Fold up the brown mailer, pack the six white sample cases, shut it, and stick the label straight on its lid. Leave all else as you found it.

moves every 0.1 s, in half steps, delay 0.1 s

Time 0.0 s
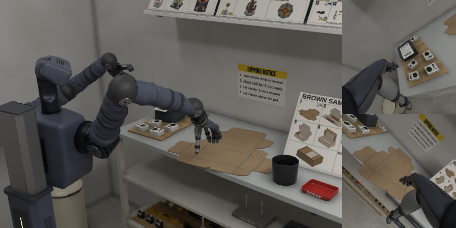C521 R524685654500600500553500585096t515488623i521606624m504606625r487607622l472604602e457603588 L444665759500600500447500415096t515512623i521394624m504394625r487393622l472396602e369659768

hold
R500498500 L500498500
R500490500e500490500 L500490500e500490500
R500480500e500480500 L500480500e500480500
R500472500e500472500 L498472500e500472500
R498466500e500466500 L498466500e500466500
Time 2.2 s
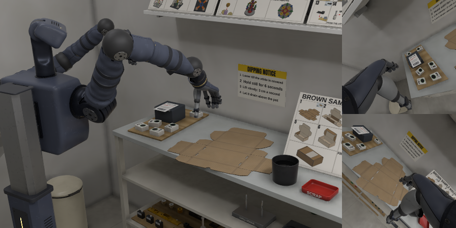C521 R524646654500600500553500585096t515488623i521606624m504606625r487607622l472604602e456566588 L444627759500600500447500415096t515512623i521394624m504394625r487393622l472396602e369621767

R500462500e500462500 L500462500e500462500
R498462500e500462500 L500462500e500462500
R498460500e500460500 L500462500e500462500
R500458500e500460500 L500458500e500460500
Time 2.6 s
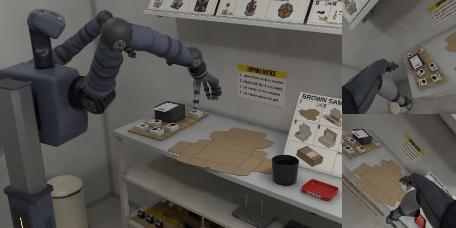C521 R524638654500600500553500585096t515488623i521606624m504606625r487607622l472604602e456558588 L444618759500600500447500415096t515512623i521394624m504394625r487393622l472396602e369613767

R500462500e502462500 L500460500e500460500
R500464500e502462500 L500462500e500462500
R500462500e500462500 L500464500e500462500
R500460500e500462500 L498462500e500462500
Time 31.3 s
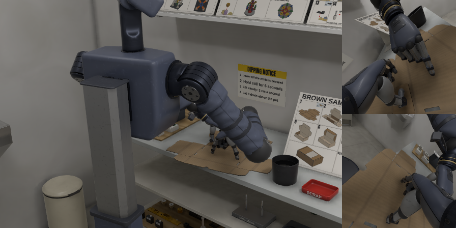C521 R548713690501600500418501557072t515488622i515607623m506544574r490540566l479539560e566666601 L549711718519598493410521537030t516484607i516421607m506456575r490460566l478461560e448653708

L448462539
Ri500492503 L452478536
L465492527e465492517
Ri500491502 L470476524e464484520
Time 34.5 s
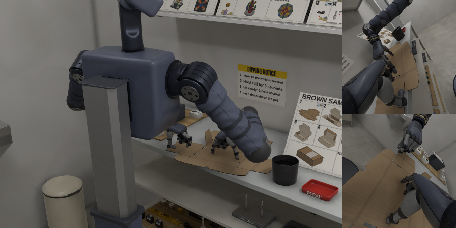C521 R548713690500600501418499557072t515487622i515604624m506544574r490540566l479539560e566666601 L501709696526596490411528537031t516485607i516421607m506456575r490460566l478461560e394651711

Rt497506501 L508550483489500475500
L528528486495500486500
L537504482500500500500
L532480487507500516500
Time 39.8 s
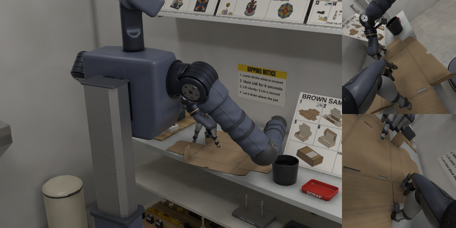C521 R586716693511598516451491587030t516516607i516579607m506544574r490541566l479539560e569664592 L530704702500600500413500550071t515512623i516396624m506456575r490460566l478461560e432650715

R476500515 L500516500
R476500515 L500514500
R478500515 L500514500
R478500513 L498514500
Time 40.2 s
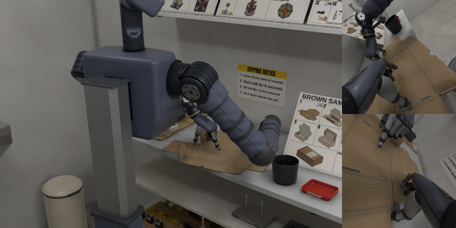C521 R581716696511598516451492587030t516516607i516579607m506544574r490541566l479539560e568665594 L530708702500600500413500550071t515512623i516396624m506456575r490460566l478461560e432651714

R478498513e488510509 L498516500
R491490504 L500516500
R505482495 L500516500
R510484494 L500518500
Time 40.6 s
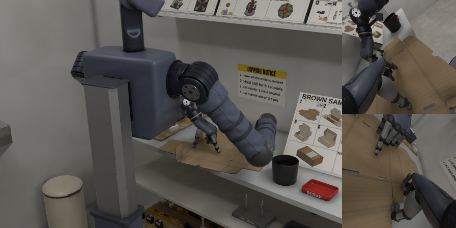C521 R578715698511598516451492587030t516516607i516579607m506544574r490541566l479539560e566666595 L530711702500600500413500550071t515512623i516396624m506456575r490460566l478461560e432653713

R507490496 L500520500
L500520500e502500499
R502498500 L498526500
L498528501
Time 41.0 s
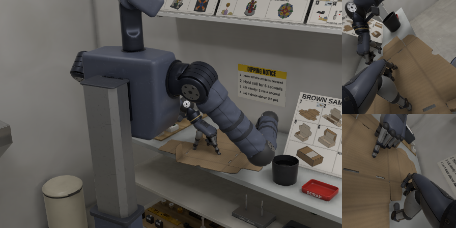C521 R579712697511598516451491587030t516516607i516579607m506544574r490541566l479539560e567665594 L530713702501600500413501550073t515514622i515396624m506456575r490460566l478461560e433653713

Lt501497501i500497499
Lt501496502i500496499
hold
Lt501495501i500496498
Lt501495502i500495498
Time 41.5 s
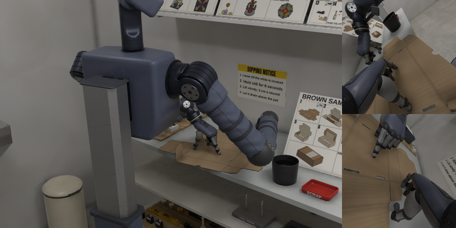C521 R579712697511598516451491587030t516516607i516579607m506544574r490541566l479539560e567665594 L530713702501600500413501550073t515515622i515396624m506456575r490460566l478461560e433653713

R503504505 Lt501495502
R505504505 Lt501494502
R505504505 Li500494498
hold
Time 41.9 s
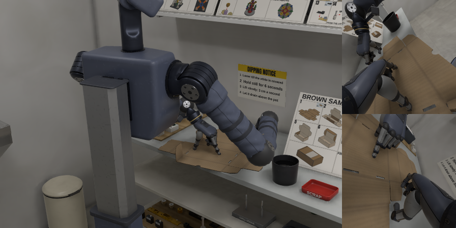C521 R579713697511598516451491587030t516516607i516579607m506544574r490541566l479539560e567665595 L530713702501600500413501550073t515514622i515396624m506456575r490460566l478461560e433653713

Lt501493502
hold
R505504505497494505500 Lt500492503
R507506512487482520500 Lt500491503
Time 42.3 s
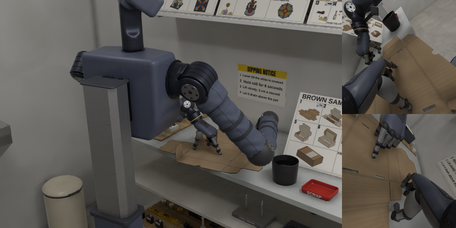C521 R579713697511598516451491587030t516516607i516579607m506544574r490541566l479539560e567665595 L530713702500600501413500550076t515515622i515392623m506456575r490460566l478461560e434653713

R507508516484476525500 Li500499500
R505518514490482518500 Li500501500
R500526508494492509500 Lt501491503
R497518505 Lt500490503
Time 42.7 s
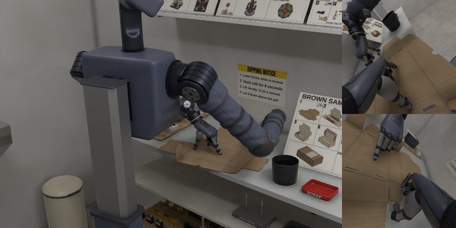C521 R579715699496600508441491580030t516516607i516579607m506544574r490541566l479539560e569662606 L531713702500600501413500550075t515514622i515393623m506456575r490460566l478461560e434653713

R494506509
R489504512500500500500 L498526501500502502500
R487502513 L500526500t501489503i501500500
hold
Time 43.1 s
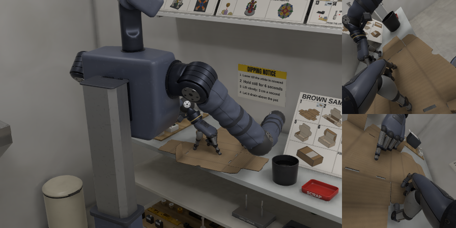C521 R578716700495600507440492580031t515515607i516579607m506544574r490541566l479539560e569662608 L531713702500600501414500551074t515514622i515394623m506456575r490460566l478461560e434653713

R492496508498500500500
R491486510489500493500t502503499 Lt500487504
R488476516482500488500t503503499 Lt500486504
R481468518479500485500t503504498 Lt500485504
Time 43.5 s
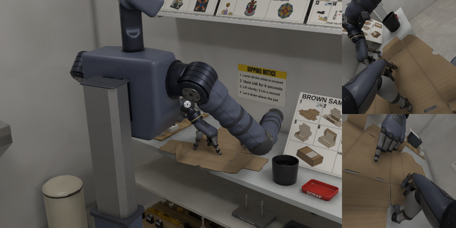C521 R577715700498600503440496580033t514513608i516579607m506544574r490541566l479539560e569662608 L531713702501600500414501551075t516516622i515395624m506456575r490460566l478461560e434653713

R472468522477500484500t503504498 L496526501t499485504
R467472527475500484500t503505497 Lt499484504
R472480524482502490500t504505497
R491486510496502499500 L496526501t499484504
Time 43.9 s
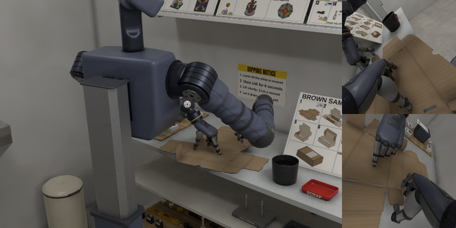C521 R574707702511598486440518578032t515514608i516579607m506544574r490541566l479539560e571657616 L531713702501600501414500551074t515515622i515394624m506456575r490460566l478461560e434653713

R516500493512500511500t502504498 L496526501500500502500t499484504
R537518482530500521500t500501499 L498526501
R542534479539502528500t498498501 Lt499484504i501501500
R537550482538502530500t498496501 Li501502500
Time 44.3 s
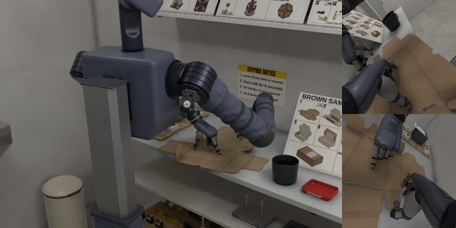C521 R575706702504600494439507579027t518519606i516579607m506544574r490541566l479539560e572658612 L530713702500600501414500550074t515513623i515393623m506456575r490460566l478461560e434653713

R520550492533500524500t498497501 L496526501
R493532511518500512500 Li501502500
R474508523
R472488522 Lt499484504
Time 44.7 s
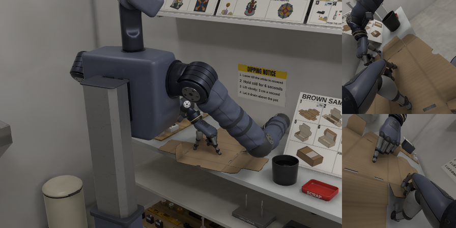C521 R578715701487598517441479578030t516516607i516579607m506544574r490541566l479539560e568663606 L530713702500600501413500550073t515513623i515393623m506456575r490460566l478461560e433653713

R471474520 Li501501500
R467464525 Li501501500
R460462530 Li501501500
R451474536 Lt499484504
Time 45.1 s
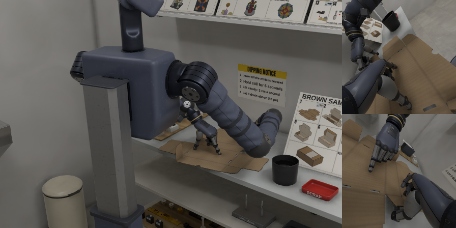C521 R570709705488598516441479578030t516516607i516579607m506544574r490541566l479539560e567664607 L530713702500600501414500550073t515513623i515393623m506456575r490460566l478461560e433653713

R446494537 Li501500500
R448518537
R455534533 Li501500499
R468546523 Lt499484504
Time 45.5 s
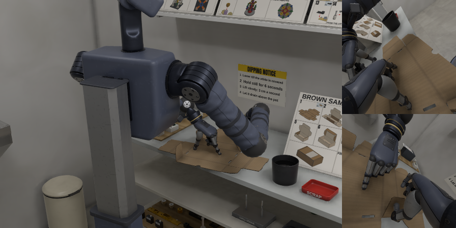C521 R559707712488598516441479578031t516515607i516579607m506544574r490541566l479539560e563665612 L530713702500600501414500550073t515512623i515393623m506456575r490460566l478461560e433653713

R485538513
R503504503
R523472491t501500500 Li501499499
R549460475
